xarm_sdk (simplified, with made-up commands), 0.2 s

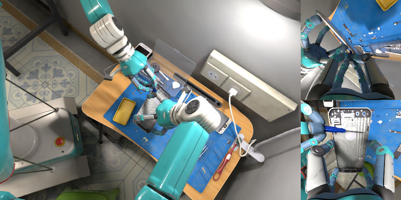R 571 -142 130, -39 41 -82, -12 -91 -40, 96, tips 0 -55 124, 53 0 124, 0 54 123, -56 0 124. L 590 -62 164, 43 -59 -68, -52 45 -72, 4, tips 0 9 123, 9 0 123, 0 -9 123, -10 0 124. Base. Camera 474 -329 785, 15 33 -93, 95 -30 5
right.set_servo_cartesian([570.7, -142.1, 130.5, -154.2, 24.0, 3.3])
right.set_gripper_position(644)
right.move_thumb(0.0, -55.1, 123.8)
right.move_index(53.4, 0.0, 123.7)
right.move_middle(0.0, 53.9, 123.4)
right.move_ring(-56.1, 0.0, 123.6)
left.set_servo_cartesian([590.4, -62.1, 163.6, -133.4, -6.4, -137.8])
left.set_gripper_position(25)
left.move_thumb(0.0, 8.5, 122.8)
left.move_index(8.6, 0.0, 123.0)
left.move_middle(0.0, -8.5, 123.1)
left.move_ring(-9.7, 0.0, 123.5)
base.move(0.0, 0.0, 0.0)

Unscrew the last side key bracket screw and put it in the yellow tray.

right.set_servo_cartesian([570.8, -142.5, 129.9, -154.2, 24.0, 3.4])
right.set_gripper_position(543)
right.move_thumb(0.0, -39.3, 123.6)
right.move_index(26.4, 0.0, 120.6)
right.move_middle(0.0, 24.9, 120.4)
right.move_ring(-27.2, 0.0, 121.6)
left.set_servo_cartesian([591.1, -62.1, 162.0, -133.5, -6.4, -137.8])
left.set_gripper_position(0)
left.move_thumb(0.0, 1.2, 118.7)
left.move_index(-3.6, 2.0, 116.5)
left.move_middle(2.0, 3.6, 116.5)
left.move_ring(3.3, 2.0, 115.8)
